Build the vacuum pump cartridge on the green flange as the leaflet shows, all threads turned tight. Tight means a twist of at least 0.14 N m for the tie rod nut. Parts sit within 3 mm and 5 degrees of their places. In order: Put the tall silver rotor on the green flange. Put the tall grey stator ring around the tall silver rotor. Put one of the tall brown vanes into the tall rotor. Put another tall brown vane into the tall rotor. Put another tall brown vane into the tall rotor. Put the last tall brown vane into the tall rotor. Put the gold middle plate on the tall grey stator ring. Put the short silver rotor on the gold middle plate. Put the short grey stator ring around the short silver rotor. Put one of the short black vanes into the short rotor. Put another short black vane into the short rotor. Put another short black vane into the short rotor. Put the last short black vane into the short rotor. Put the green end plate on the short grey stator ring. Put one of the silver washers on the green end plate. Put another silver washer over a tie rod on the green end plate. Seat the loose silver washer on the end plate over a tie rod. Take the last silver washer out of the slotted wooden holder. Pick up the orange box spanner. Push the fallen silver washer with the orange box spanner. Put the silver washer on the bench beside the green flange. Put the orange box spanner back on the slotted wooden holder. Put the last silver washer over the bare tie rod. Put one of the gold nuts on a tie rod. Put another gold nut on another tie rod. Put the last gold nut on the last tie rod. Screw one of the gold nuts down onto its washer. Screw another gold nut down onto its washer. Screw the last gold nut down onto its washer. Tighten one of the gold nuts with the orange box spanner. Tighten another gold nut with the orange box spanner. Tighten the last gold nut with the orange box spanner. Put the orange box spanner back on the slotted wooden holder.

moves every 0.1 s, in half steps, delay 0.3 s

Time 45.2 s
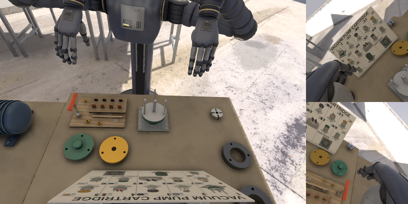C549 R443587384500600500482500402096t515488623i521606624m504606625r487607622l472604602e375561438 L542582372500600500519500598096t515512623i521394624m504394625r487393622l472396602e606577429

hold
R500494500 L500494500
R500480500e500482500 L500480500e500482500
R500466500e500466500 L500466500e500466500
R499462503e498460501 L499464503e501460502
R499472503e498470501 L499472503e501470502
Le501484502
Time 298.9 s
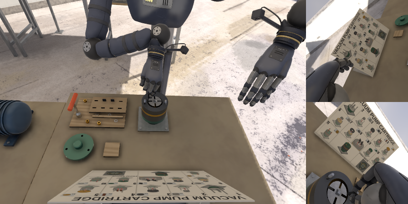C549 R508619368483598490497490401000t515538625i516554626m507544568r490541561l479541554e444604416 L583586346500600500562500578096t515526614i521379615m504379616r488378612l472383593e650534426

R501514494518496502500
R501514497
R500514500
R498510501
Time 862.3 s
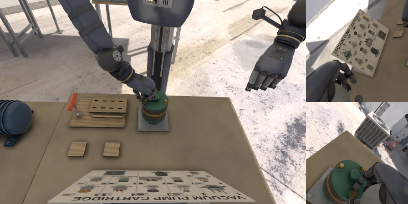C549 R503623364504600501597496525008t515530625i516564625m507543574r490541566l478540558e438520388 L584586347499600499562501578015t517474606i517432608m507456574r490460566l479461559e649525427

R498500501500480500500
hold
hold
R500498500500502500500t500504500i500498500e491506501
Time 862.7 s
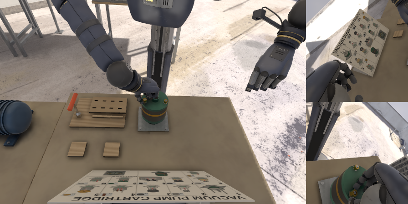C549 R502624363502600502571497570008t515530625i516564625m507543574r490541566l479539559e441530386 L584586346499600500562501578015t517474606i517432608m507456574r490460566l479461559e649525427

R500498500500504500500t500506500i500495500e487510502
R498500501500504500500t500506500i500495500e488504503
R498500501500508500500t500506500i500495500
R500500500500526500500t501504499i501496499
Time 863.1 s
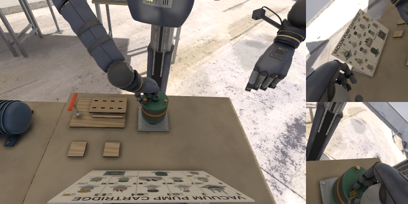C549 R502623363502600502572497570004t515534625i516562626m507543574r490541566l478539560e439531386 L584586346499600500562501578015t517474606i517432608m507456574r490460566l479461559e649525427

R500500500500548500500t502510496i502490496m500500498r500500498l501501498
R500500500500576500500t503516493i503484493m500500497r500500497
R500500500500602500500t502518493i502484494m500500497l501501497
R500498500500614500500m500500497r500500497
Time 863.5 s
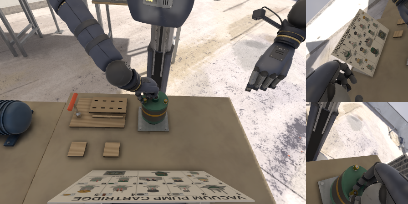C549 R502623363502600502581497559001t514535625i516560626m507543574r490541566l478539560e435529387 L584586347499600499562501578015t517474606i517432608m507456574r490460566l479461559e649525427

R503498501499616498500m500500497r500500497l501500498
R504498499497616499500t503517494i503484494m500500497l500500498
R503498498498614501500m500500497r500500497l500500498
R502498496498612501500e548486489
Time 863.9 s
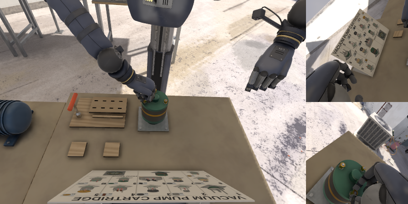C549 R502624364503600501599497486000t514536624i516559625m507543570r490541562l479540556e430518391 L583586347499600500562501578015t517474606i517432608m507456574r490460566l479461559e649525427

R502498496497612499500m500500497r500501497l500501498e509540484
R501500497498608501500e491584480
R501500497501606502500i502486495m500500497r500501498l500501498e495608479
R503500498500606500500e509626482
